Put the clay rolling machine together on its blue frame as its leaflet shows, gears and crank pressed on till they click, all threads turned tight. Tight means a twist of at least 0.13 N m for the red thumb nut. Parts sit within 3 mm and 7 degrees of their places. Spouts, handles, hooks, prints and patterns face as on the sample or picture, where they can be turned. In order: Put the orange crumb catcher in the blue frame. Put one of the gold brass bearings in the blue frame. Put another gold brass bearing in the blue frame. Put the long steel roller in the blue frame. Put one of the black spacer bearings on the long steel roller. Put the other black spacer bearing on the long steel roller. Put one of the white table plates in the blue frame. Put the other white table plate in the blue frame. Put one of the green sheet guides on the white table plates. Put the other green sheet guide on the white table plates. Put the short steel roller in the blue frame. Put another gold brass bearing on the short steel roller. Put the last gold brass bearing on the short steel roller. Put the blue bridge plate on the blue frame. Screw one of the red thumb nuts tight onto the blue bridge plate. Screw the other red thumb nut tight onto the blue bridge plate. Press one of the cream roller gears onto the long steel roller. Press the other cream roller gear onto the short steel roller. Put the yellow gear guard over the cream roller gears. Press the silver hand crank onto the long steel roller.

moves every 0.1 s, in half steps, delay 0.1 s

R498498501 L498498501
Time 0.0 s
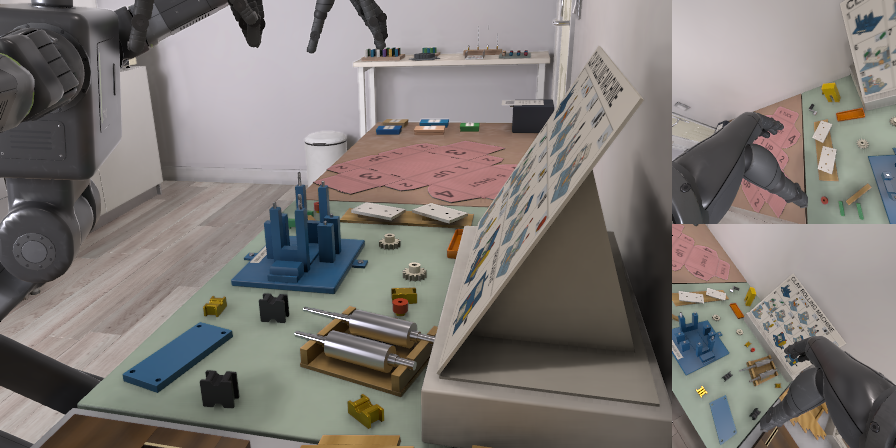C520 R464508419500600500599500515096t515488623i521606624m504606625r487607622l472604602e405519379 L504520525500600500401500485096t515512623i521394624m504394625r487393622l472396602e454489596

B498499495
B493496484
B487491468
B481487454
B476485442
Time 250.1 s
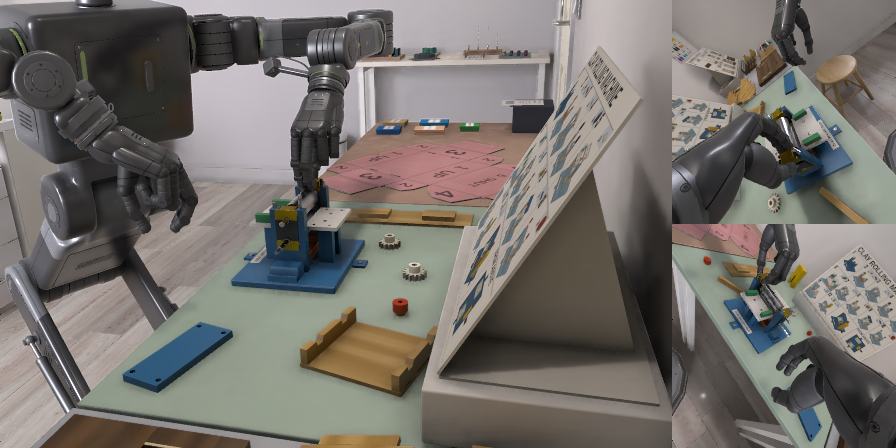C520 R438569450500600500599500516025t515527624i524567625m506567625r490540566l479539559e342500423 L487569494497600495524505597018t515472624i524439626m507438625r490459559l479462554e517520594

Lt500502500i500497500m500497500
Lt500503500i500496500m500497500
Lt500502500i500495500m500496500r500500502l500500502
Lt500499500r500501504l500500503
Lt500499500
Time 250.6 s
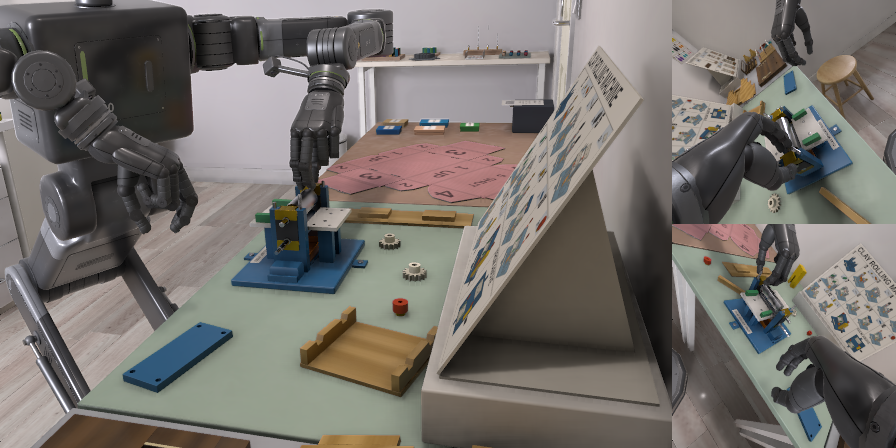C520 R438569450500600500599500516025t515527624i524567625m506567625r490540566l479539559e342500423 L487569495497600495525505597025t515474624i524434626m507434625r490459561l479462555e517520594

Lm499499500
Lm499499500r500500501
hold
Lr500500502l500500501
hold
Lr500500502l500500501
Lr500500502l500499501
hold
Ll500499501
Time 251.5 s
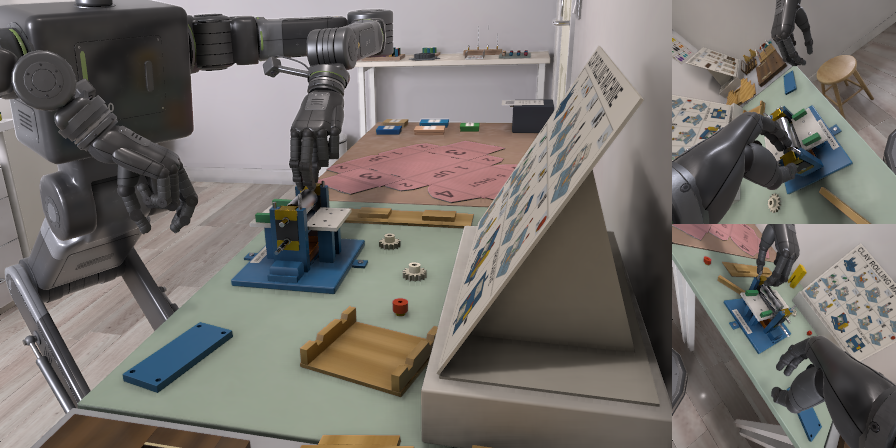C520 R438569450500600500599500516025t515527624i524567625m506567625r490540566l479539559e342500423 L487569495497600495525505597026t515474624i524433626m506432625r490460566l479461559e517520594

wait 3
L498498504499502498500
L497500505494512499500
L497502505492522499500
L498504507489530499500
L495504509488534497500
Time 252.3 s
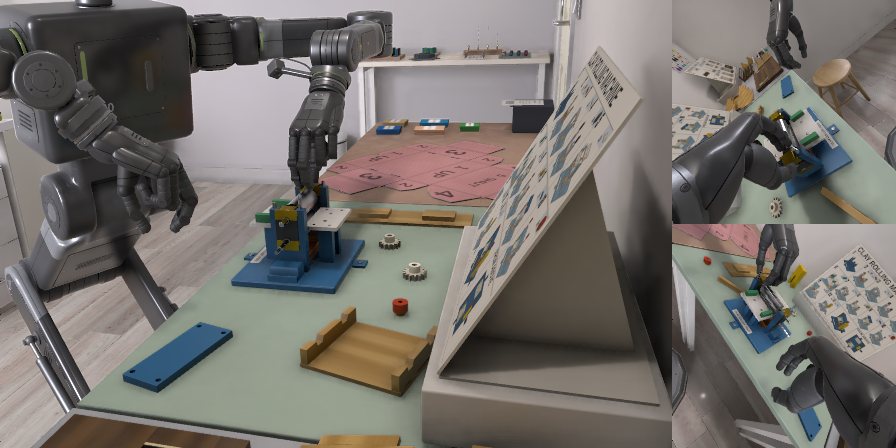C520 R438569450500600500599500516025t515527624i524567625m506567625r490540566l479539559e342500423 L486569495498600491536509593026t515474624i524433626m506433625r490460566l479461559e517522597

L495506509488534497500m501501500
L495506509489536499500m501501501
L495508509489536499500
L496508508489534499500
L495508509489534499500
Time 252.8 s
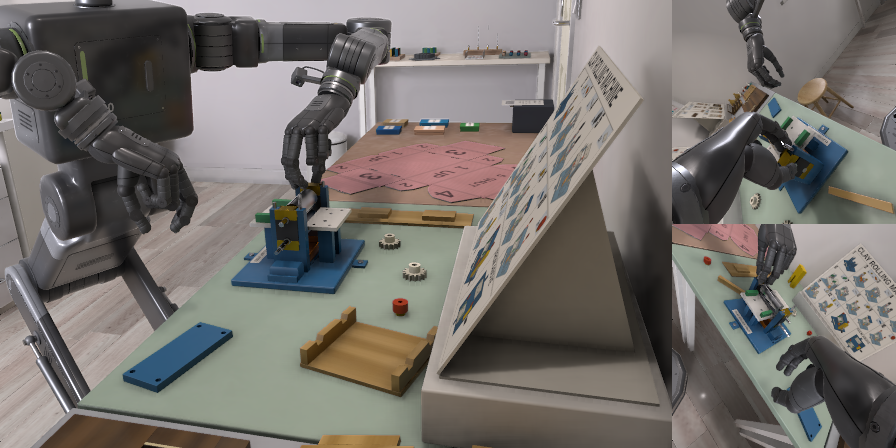C520 R438569450500600500599500516025t515527624i524567625m506567625r490540566l479539559e342500423 L485570496495598480564519575025t515474624i524433626m507434625r490460566l479461559e516526599

L496510508489536499500
L496510508488536497500e501512492
L496506508488534497500i500503499
L498506507490528497500m499500499
L497506505494518499500
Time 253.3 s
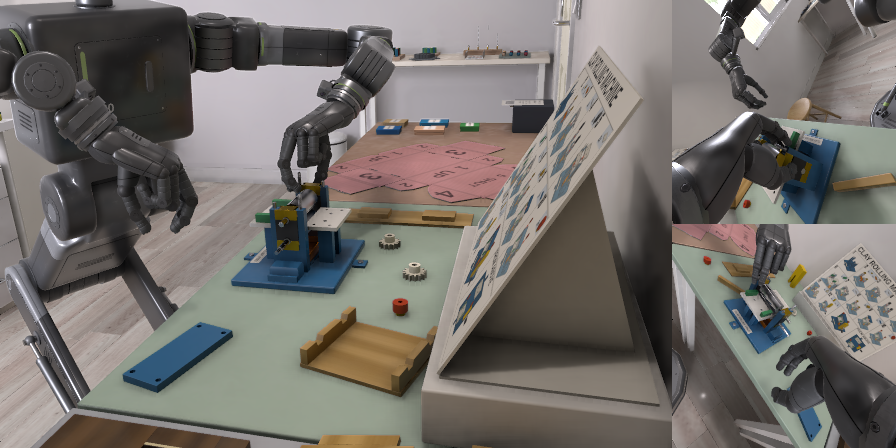C520 R438569450500600500599500516025t515527624i524567625m506567625r490540566l479539559e342500423 L484572498489595471584524548026t515474624i524433625m507432626r490460566l479461559e516530597

L496504501497510500500
L496502495i500499500
L497498492m500501500
L497498492
L497498490
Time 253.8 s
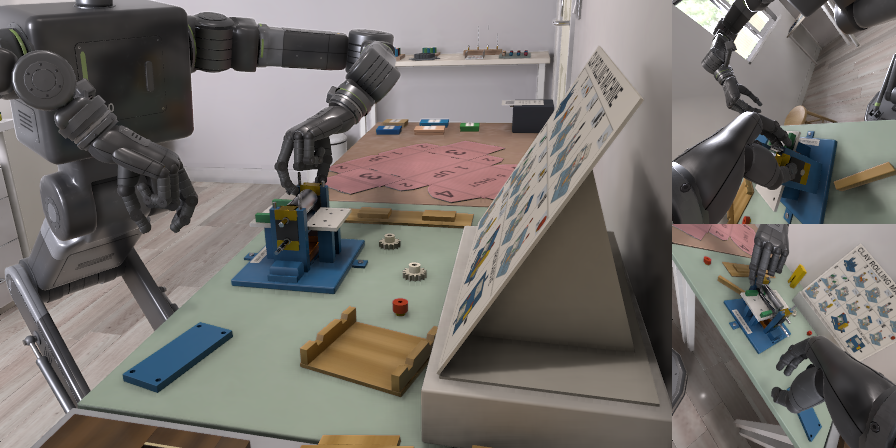C520 R438569450500600500599500516025t515527624i524567625m506567625r490540566l479539559e342500423 L484573497487595470587525542026t515474624i524433625m506433625r490460566l479461559e516531595

L495498491
hold
Lt497497500
L500500503t496497500
L501500512t496496500
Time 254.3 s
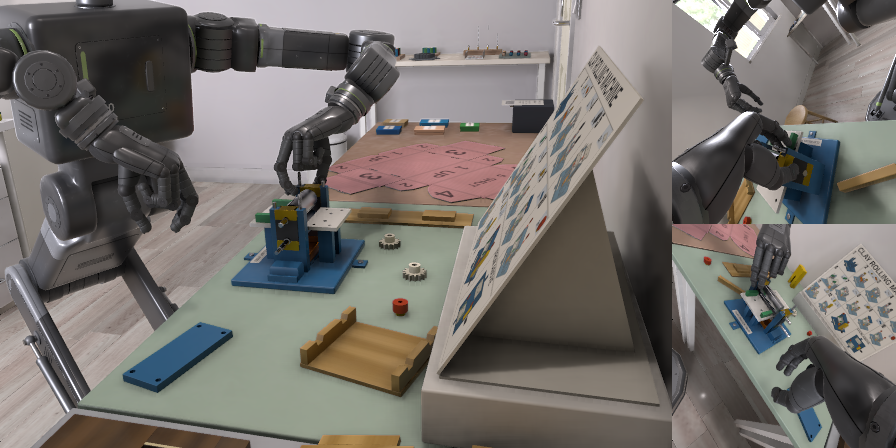C520 R438569450500600500599500516025t515527624i524567625m506567625r490540566l479539559e342500423 L483573496488595470587525543027t517476625i524433625m506433625r490460566l479461559e517531594

L501498514t496497499
L501498514
L502498509t500500499
L499498506t501501500
hold
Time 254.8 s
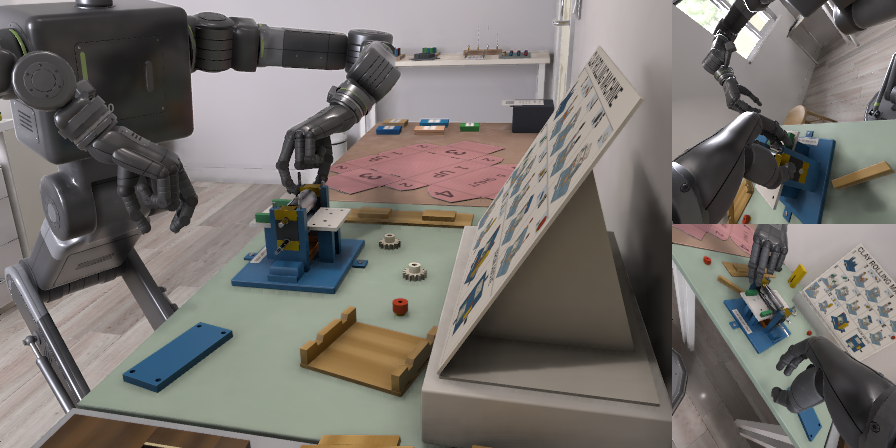C520 R438569450500600500599500516025t515527624i524567625m506567625r490540566l479539559e342500423 L484573498488595470587525542025t514472624i524433625m506432626r490460566l479461559e516531597

Lm501502499
R498496501500502500500t500497500i500503500m500503500 L500496503
R501492494500504500500t500491500i500508500m500509500 L500484503t501501500
R504488486500508500500t500486500i500513500m500514500 L498470504
R508498468500518500500t500485500i500515500m500515500 L498458504m501503499
R513512452499526498500 L500452503m500501500e502478503
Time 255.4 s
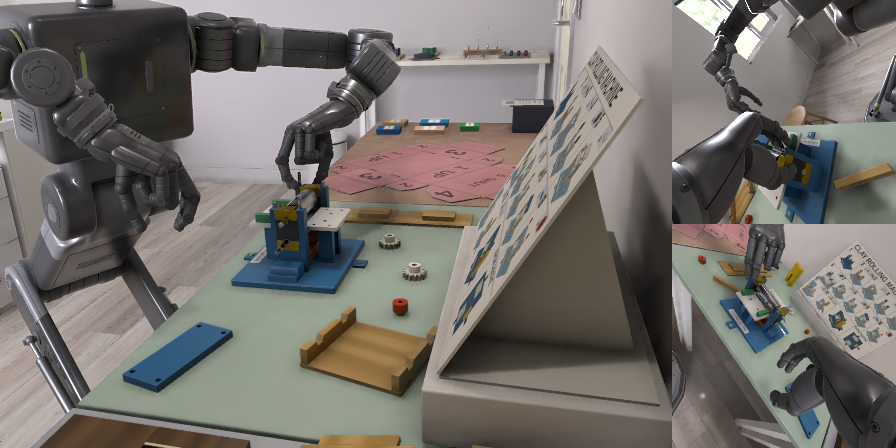C520 R439567447500600500599500511045t515517624i524577625m506577625r490540566l479539559e342499423 L484569499488595470587525543026t515474624i524433625m507433625r490460566l479461559e516529597

R517524441499532498500e513500497 L503448510501494502500
R519526437499534498500e516506495 L509450521504486502500m499500500
R517526438499534498500e518514494 L515462539508478501500
R517528438499534498500e521514494 L521474552510470500500
R517532438499534498500e525518493 L523492558511464501500
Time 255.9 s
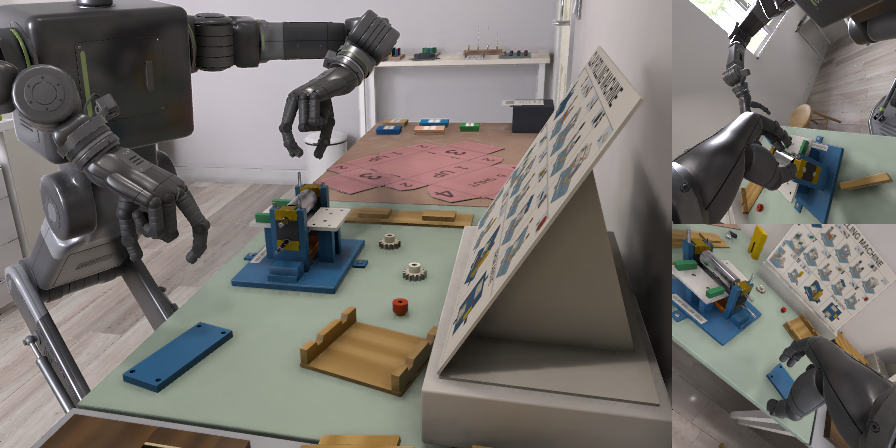C520 R444574431501600500598499481061t515509624i524585625m506585625r490540566l479539559e346502422 L487557505491596473581523554026t515474624i524433625m506433625r490460566l479461559e514522607

R517532438499534498500e525520493 L526502559511464501500
R517532441499532498500e528520493 L526506559511464501500
R513528449499528498500e526518495 L526510559511466501500
R507526464499518498500e518516496 L526514559511466501500
R505518481499510498500 L526516559511464501500
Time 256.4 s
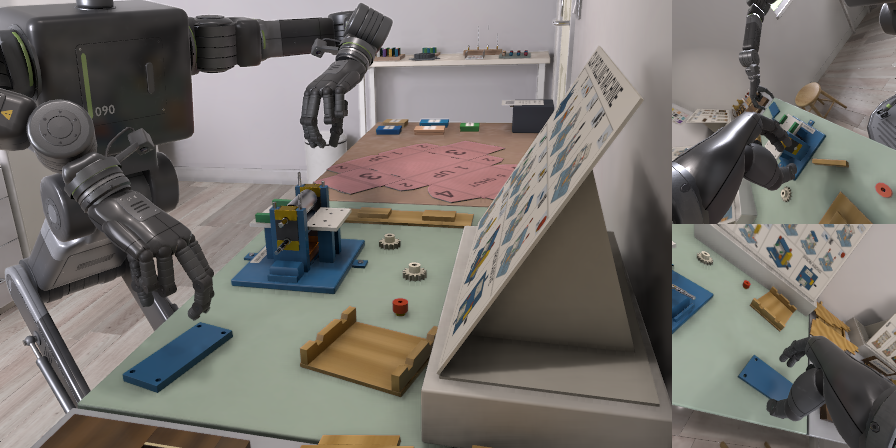C520 R449584415502600499589498454061t515509624i524585625m506585625r490540566l479539559e353507420 L495559521497598481557517580026t515474624i524433625m506433625r490460566l479461559e504520626

R501510492 L523518558512464503500
L525518557512464503500
L526516556513466500500
L526518559513466500500
L525516557511466501500
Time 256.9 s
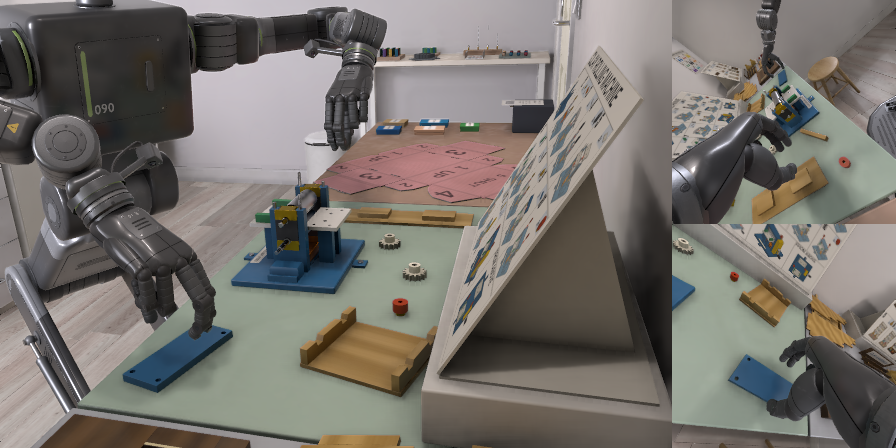C520 R449586413502600499587498451061t515509624i524585625m506585625r490540566l479539559e354508420 L502565537500600492527508596026t515474624i524433625m506433625r490460566l479461559e491518640

L525514554511466501500
L519512544510472500500
L513510530507480499500
L507504515
L502500506
